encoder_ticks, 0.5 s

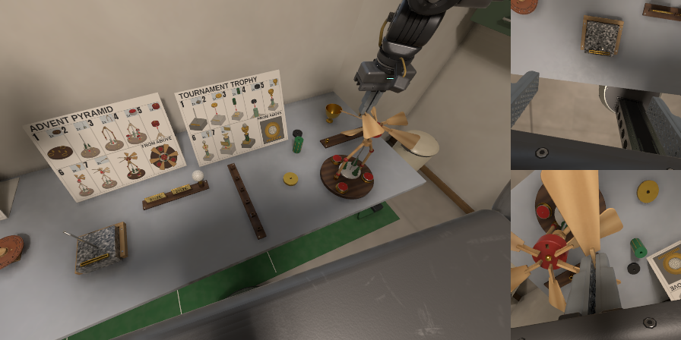R joints 131 56 -129 107 -78 17 -29, 481 -444 1119, 5 -1 -100, 26 97 0, 3. L joints -27 140 33 102 -74 41 133, 471 423 1249, 0 0 -100, 0 -100 0, 110. Torso joints 806. Base. Head -17 54. Camera 120 -21 1491, 56 -17 -81, -30 -96 0
3534,2680,580,3267,1158,2242,1718,3,1740,3636,2419,3204,1205,2509,3567,110,806,0,0,2048,1853,2668

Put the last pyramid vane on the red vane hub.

3539,2780,540,3255,1135,2187,1751,0,1740,3636,2418,3203,1204,2510,3565,110,805,0,0,2048,1853,2668
